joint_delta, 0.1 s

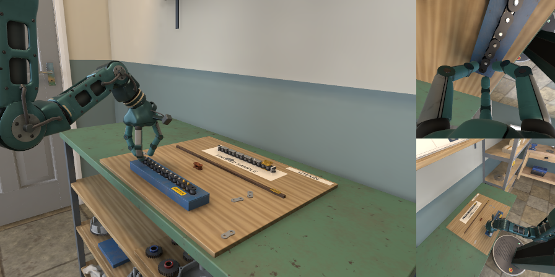R joints -23 -14 128 -17 -76 -151, 345 86 71, 4 5 -100, -99 10 -3, 30, tips 0 -24 152, 20 11 152, -20 11 153. Torso joints 750. Base. Camera -4 -648 368, 60 74 -30, 78 -62 3

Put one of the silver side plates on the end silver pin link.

R500511530503460487499t500500500i500500500m500500500 B500500500
